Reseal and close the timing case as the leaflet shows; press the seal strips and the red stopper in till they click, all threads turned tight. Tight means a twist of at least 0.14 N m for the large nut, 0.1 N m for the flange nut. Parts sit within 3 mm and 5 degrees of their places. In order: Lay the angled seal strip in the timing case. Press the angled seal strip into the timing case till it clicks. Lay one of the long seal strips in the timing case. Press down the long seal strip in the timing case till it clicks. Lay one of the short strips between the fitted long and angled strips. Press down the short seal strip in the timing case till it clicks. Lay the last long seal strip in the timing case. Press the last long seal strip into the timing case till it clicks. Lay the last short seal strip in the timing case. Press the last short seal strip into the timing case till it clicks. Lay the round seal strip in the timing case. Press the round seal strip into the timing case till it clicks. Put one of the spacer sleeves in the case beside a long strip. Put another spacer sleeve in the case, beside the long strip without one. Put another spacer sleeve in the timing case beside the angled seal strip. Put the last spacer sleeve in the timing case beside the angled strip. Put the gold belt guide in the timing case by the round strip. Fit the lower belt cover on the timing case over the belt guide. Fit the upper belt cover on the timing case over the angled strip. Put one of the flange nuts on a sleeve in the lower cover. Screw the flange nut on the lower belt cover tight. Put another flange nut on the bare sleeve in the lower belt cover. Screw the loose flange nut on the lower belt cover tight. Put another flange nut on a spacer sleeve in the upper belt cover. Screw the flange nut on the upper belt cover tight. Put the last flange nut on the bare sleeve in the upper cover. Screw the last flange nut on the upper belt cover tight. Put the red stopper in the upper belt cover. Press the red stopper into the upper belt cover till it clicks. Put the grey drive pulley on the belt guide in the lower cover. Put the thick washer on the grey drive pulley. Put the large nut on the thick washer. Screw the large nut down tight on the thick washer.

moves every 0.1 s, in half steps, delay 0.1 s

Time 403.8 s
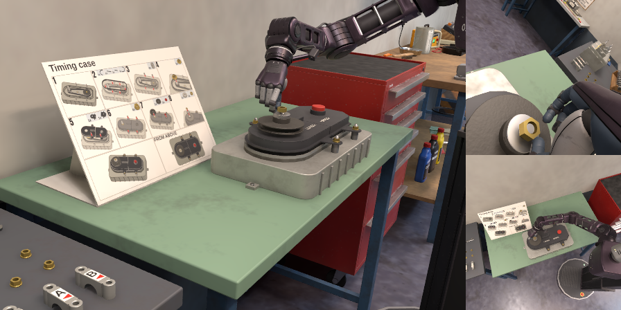C519 R532574543500600501471500404012t512522591i514556591m505537562r491534555l482533550e577539618

R552502512t508501499
R515498523
R474500528t501501500
R449500517
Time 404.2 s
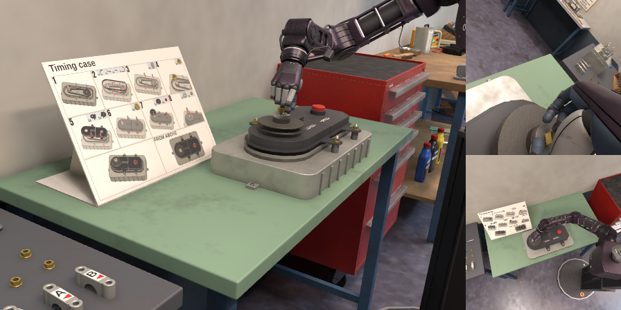C519 R540573545500600500471500404012t515522590i514556591m505537562r491534555l482533550e580540623

R442500501t499500500
R453502494
R477500494
R497498495
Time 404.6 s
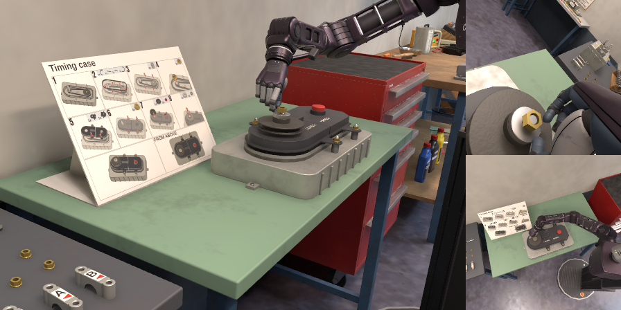C519 R530574546500600500471500404012t515523590i514556592m505537562r491534555l482533550e577538619

hold
hold
R513498485
R527496473
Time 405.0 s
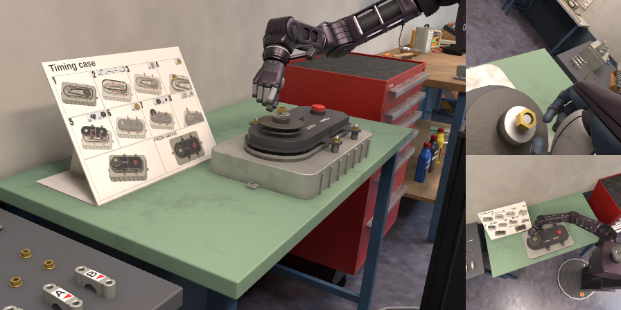C519 R529574546500600500471500404012t514522590i514556591m505537562r491534555l482533550e577538618

R549496473
R560498487
R557500503
R540500515499500502500t507502499
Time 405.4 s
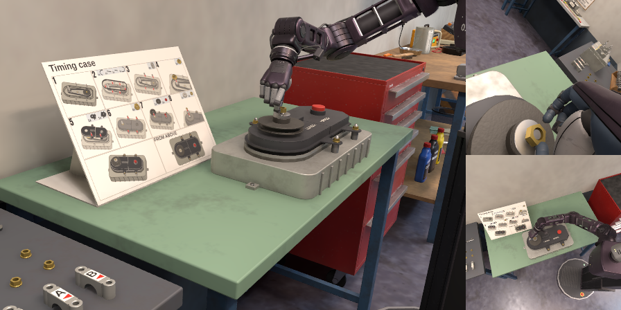C519 R535573544500600501471500404013t509521591i514556591m505537562r491534555l482533550e578539619

R494498523
R460500526t501500500
R444500511t499500500
R446500496
